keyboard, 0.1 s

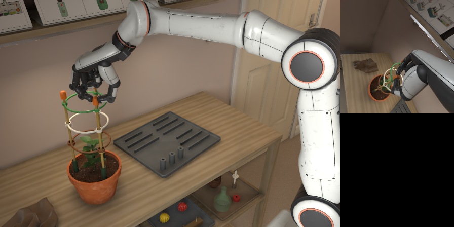R -213 490 858, -6 100 2, -98 -6 20, 3, tips 24 48 154, 26 80 156, 9 64 88, -14 61 79, -32 59 72. Camera 887, 1 52 85, 100 -1 0

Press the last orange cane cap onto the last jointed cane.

> x3
